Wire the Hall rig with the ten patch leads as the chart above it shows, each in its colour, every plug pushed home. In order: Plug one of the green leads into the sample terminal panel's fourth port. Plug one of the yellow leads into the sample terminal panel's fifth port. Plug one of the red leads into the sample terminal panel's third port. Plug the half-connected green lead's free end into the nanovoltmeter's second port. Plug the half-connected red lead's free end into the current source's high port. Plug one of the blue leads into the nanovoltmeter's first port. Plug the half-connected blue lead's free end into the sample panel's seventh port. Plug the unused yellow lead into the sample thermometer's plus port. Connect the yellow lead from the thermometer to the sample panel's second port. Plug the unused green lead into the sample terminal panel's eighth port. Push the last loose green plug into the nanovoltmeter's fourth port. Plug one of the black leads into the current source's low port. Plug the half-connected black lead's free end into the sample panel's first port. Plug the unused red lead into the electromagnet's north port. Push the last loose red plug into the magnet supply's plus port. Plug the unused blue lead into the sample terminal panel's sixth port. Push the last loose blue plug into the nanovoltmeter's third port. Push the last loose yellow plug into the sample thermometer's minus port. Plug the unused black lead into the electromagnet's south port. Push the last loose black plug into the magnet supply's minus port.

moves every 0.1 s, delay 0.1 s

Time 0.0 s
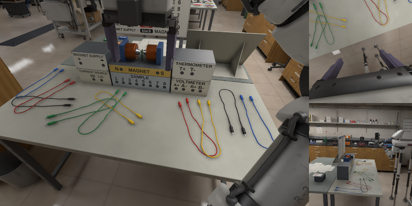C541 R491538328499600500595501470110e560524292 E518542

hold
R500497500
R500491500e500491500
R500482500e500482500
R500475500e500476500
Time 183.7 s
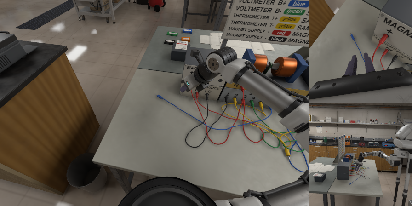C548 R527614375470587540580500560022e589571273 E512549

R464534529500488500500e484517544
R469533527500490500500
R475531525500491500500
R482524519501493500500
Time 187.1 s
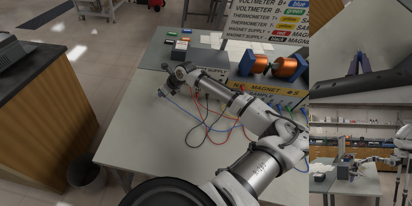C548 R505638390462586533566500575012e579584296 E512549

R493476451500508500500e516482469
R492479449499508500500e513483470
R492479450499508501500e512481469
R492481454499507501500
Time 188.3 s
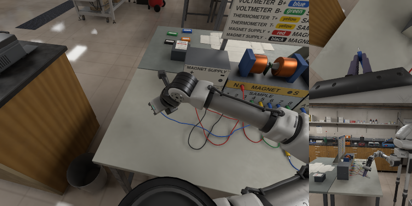C548 R500619352471587541581500558012e589570273 E512549

hold
B500499500
B500497500
B500494500
B500490500
B501487500
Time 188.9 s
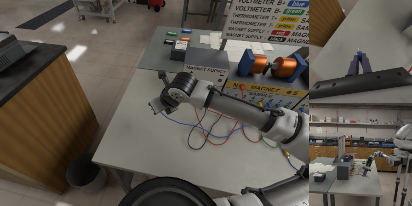C548 R500619352471587541581500558012e589570273 E512549

B501484499
B501481499
B500477499
B501474500
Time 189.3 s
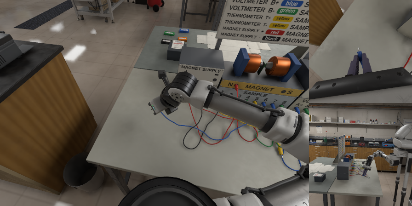C548 R500619352471587541581500558012e589570273 E512549

B501471499
B501469499
B501466499
B501464499
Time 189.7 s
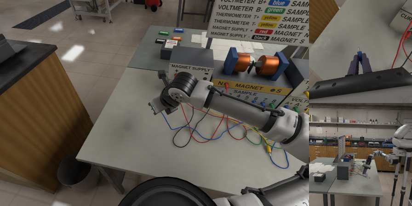C548 R500619352471587541581500558012e589570273 E512549

B501462499
B501460499
B502458499
B502456499
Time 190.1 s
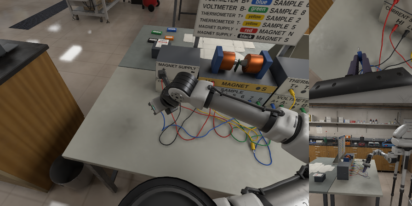C548 R500619352471587541581500558012e589570273 E512549

B502454499
B501453499
B501452499
B502452499
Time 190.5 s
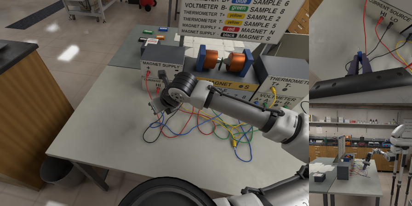C548 R500619352471587541581500558012e589570273 E512549

B502452499
B502451499
B501451499
B502451499
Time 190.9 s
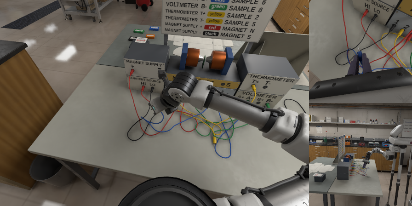C548 R500619352471587541581500558012e589570273 E512549

B502452498
B502452498
B501453499
B501454499
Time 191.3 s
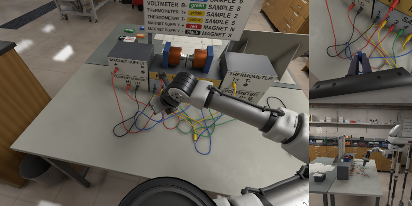C548 R500619352471587541581500558012e589570273 E512549

B501456499
B502458499
B502459499
B501461499
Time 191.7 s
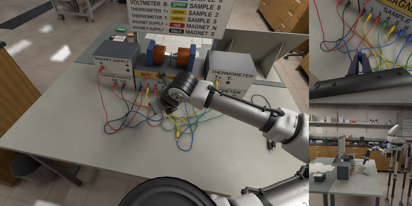C548 R500619352471586541581500558012e589570273 E512549

B501463499
B501466499
B501468499
B501471499
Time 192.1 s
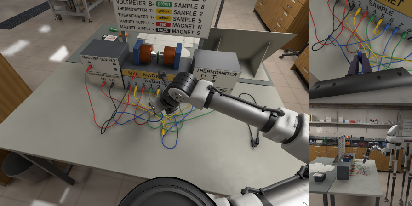C548 R500619352471586541581500558012e589570273 E512549

B501474500
B501477500
B501480500
B501483499
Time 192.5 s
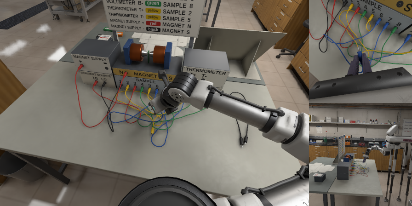C548 R500619352471587541581500558012e589570273 E512549

B500487499
B500490499
B500493500
hold
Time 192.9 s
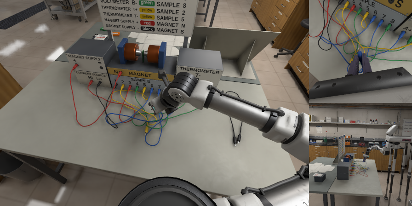C548 R500619352471587541581500558012e589570273 E512549

hold
hold
R513501497500503500500
R528503493500507501500
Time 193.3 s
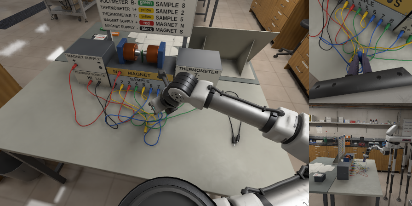C548 R500619352471587541581500558012e589570273 E512549

R540504491499513501500
R544504491499517501500e506502457
R550505493499520501500e504499455
R553506494499520502500e501504457
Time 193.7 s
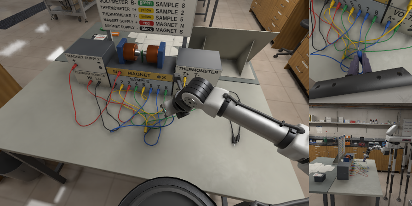C548 R514621349477587544590501545012e591572259 E512549

R551508499499520502500e500505466
R545511506500520501500e500506479
R539516519500520501500e500508501
R533519530500520501500e501510519
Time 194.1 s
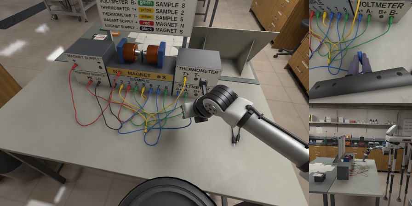C548 R534624348488586549598504518012e591573245 E512549

R524523541500520501500e501512537
R516525547501520501500
R510523547501516501500
R508519541501510501500e495511538
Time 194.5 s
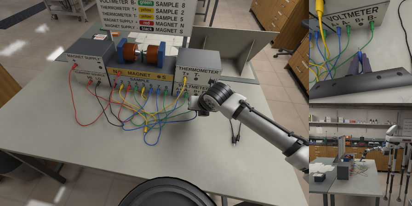C548 R544632363500586550599506490012e592578257 E512549

R506514530500505500500
R504509520
R501505511
hold
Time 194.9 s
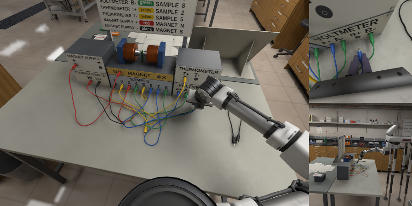C548 R547639376504587550598507480012e590582269 E512549

hold
hold
hold
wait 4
R503499506
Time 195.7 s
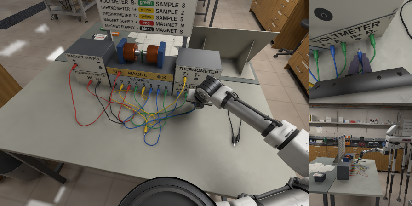C548 R547639377504586550598507481012e590583270 E512549

R506499511501500500500
R506500513
R504500511
R502500510
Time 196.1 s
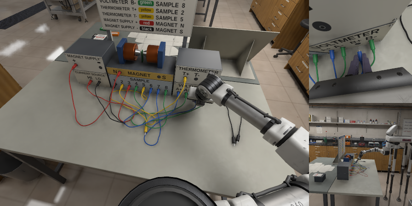C548 R549639381504586551598507481012e589583271 E512549

R501500509
R502500509
R502500509
R502500512
